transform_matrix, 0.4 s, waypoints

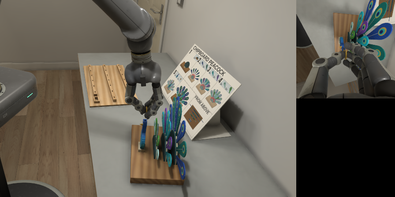R 566 137 213, 18 5 -98, 95 24 18, 0, tips 0 -12 175, 30 4 176, 0 10 178, -30 2 176. Base. Camera 672 -567 694, -12 84 -53, 97 21 11
matrix: -0.248 0.952 0.177 0.566 0.969 0.243 0.049 0.137 0.003 0.183 -0.983 0.213; gripper: 0.000; thumb: 0.000 -0.012 0.175; index: 0.030 0.004 0.176; middle: 0.000 0.010 0.178; ring: -0.030 0.002 0.176
base: 0.000 0.000 0.000

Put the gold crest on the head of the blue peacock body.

matrix: -0.248 0.952 0.179 0.566 0.969 0.243 0.048 0.138 0.002 0.186 -0.983 0.211; thumb: 0.000 -0.006 0.173; index: 0.030 0.005 0.176; middle: 0.000 0.001 0.175; ring: -0.030 0.003 0.176
